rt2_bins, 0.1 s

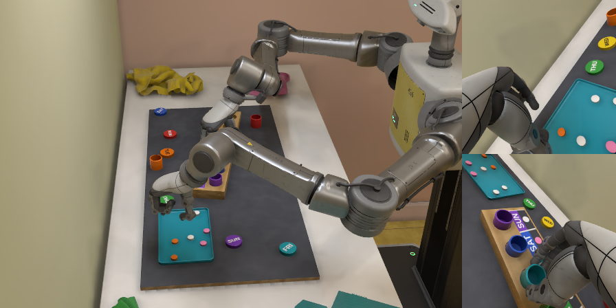R 651 13 67, -9 2 -100, 91 40 -7, 29, tips 15 27 134, 26 72 136, 6 72 136, -11 44 66. L 786 344 99, 0 0 -100, -91 42 0, 20, tips 16 -25 122, 17 -76 123, 7 -47 80, -11 -43 71. Base. Camera 748 1506 1015, -7 -84 -54, -100 8 0

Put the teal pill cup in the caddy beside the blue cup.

0 128 128 128 128 128 128 221 128 128 128 128 128 128 128 128 128 128 128 128 128 128 128 128 128 128 206 128 128 128 128 128 128 128 128 128 128 128 128 128 128 128
